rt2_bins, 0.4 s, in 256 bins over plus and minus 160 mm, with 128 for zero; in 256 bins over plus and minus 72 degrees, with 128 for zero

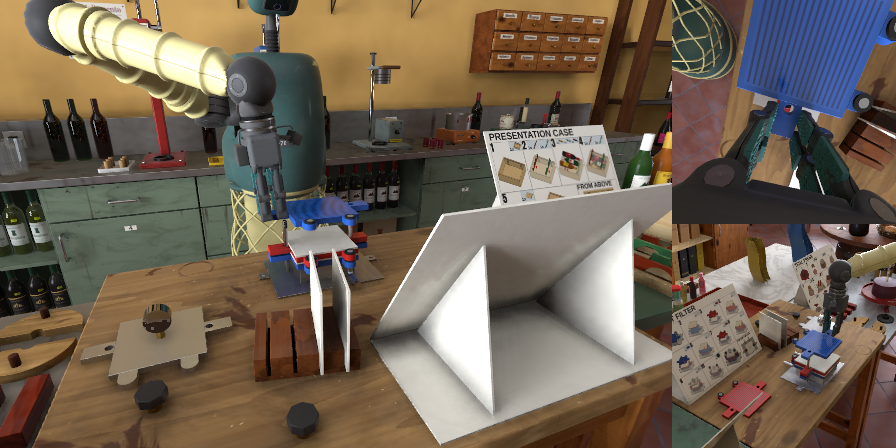R 762 -78 152, -2 9 -100, 99 11 -1, 28. Base. Camera 1468 -117 388, -91 22 -36, 23 97 0

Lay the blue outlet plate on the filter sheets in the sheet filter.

0 127 129 125 128 128 128 252 128 128 128
